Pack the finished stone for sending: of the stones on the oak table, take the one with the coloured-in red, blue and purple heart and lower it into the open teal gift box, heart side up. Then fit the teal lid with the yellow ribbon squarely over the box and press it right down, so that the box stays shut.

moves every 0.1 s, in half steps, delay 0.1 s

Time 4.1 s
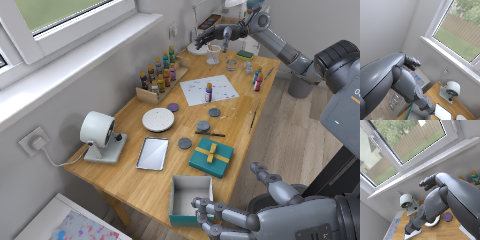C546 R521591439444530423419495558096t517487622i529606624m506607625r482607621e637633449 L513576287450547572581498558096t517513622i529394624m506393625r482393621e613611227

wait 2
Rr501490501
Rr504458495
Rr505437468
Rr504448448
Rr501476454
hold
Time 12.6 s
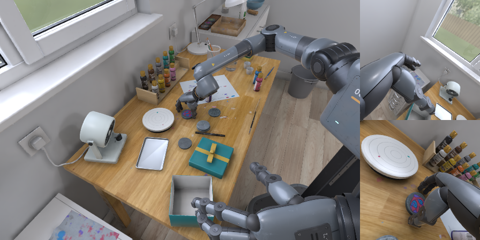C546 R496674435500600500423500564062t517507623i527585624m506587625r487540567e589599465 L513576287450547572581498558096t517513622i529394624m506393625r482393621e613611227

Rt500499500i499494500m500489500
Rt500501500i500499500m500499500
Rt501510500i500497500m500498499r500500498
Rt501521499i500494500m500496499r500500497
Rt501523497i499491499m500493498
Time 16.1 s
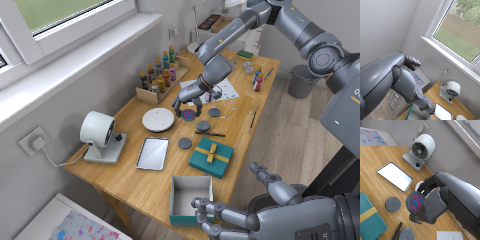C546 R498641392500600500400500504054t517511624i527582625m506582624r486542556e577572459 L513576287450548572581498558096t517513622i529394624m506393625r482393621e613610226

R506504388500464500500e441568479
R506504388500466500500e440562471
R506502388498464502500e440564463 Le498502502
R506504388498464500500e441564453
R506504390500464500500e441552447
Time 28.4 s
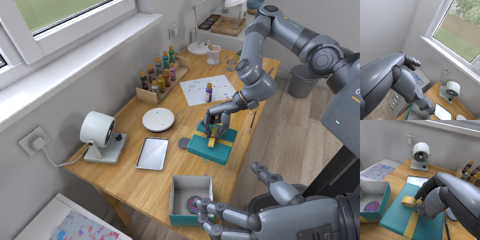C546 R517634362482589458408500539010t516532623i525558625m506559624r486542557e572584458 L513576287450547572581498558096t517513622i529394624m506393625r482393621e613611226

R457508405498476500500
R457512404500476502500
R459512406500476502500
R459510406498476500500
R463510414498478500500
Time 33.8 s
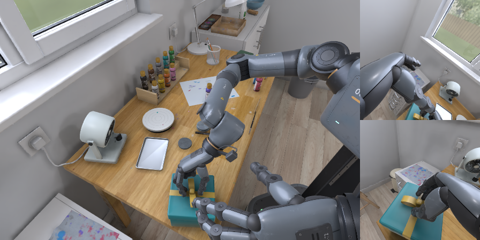C546 R499646322499588452400501505043t517517624i526576625m506579624r487541562e549611430 L513576287450547572581498558096t517513622i529394624m506393625r482393621e613611226

R508426504m500502500
R523418515m500495501r500500502
R541422528
R554436537r500500501
R562450541m500499500
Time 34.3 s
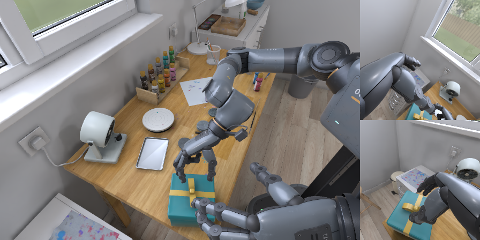C546 R505627326498588452400501505058t517510624i527583625m506585625r487540566e550602436 L513576287450547572581498558096t517513622i529394624m506393625r482393621e613611226

R558462537
R546472531
R525486517
hold
R500500500
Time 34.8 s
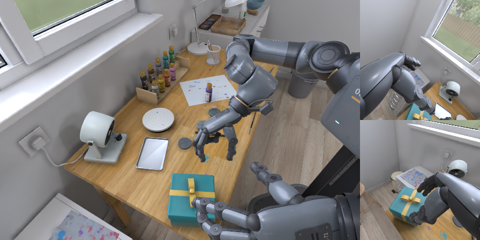C546 R516620334499588452400501505058t517510624i527583625m506584625r487540567e554597443 L513576287450547572582498558096t517513622i529394624m506393625r482393621e613611226

hold
hold
hold
hold
hold
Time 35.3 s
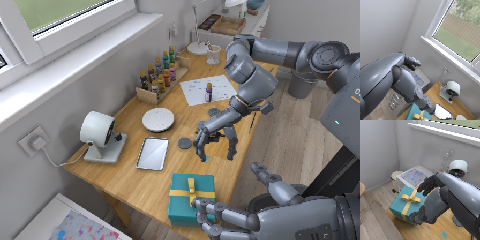C546 R516620334499588452400501504058t517510624i527583625m506584625r487540567e554597443 L513576287450547572581498558096t517513622i529394624m506393625r482393621e613611226

hold
hold
hold
hold
hold
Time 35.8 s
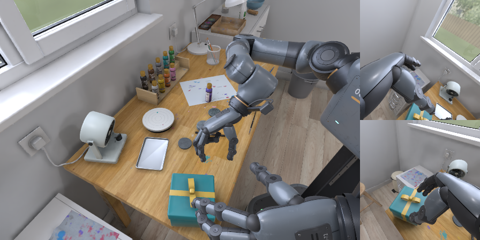C546 R516620334499588452400501504058t517510624i527583625m506584625r487540567e554597443 L513576287450547572581498558096t517513622i529394624m506393625r482393621e613611226

done
